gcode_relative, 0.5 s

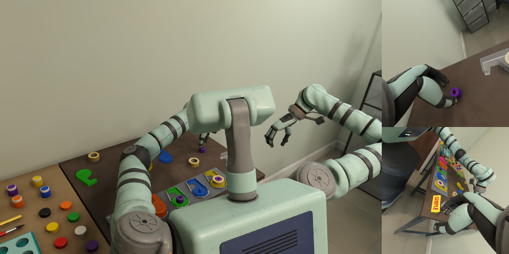R 422 -364 122, 0 0 -100, 26 97 0, 30, tips 12 18 105, 18 61 105, 3 60 106. L 627 -176 43, 0 1 -100, -70 71 1, 34, tips 13 -16 105, 18 -63 105, 3 -63 105. Base. Camera -262 341 689, 78 -40 -49, -43 -90 6

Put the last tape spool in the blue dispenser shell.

T1 G91 G1 X0.0 Y0.0 Z0.0 A0.0 B0.0 C0.0 S30.2
T2 G91 G1 X0.6 Y0.2 Z-20.8 A-0.4 B0.0 C0.5 S22.8
T2 M100 (thumb) -0.2 -6.0 0.0
T2 M100 (index) 0.0 5.7 -0.2
T2 M100 (middle) 0.0 6.6 0.5
